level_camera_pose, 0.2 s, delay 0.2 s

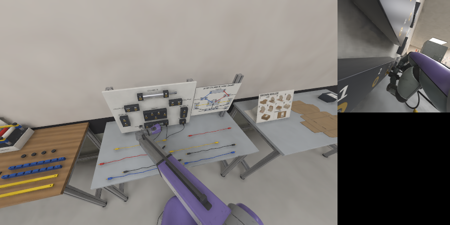R -72 840 664, 42 74 53, 75 -61 26, 0, tips 18 36 103, 19 59 104, 7 33 70, -8 29 64, -17 31 56. Base. Camera 920, 0 70 72, 100 0 0
R482710416542574553575439526000t500500500i500500500m500500500r500500500l500500500 B500500500

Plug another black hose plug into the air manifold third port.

R481710418541574553575439526000t501512492i502486491r500499499l501500501
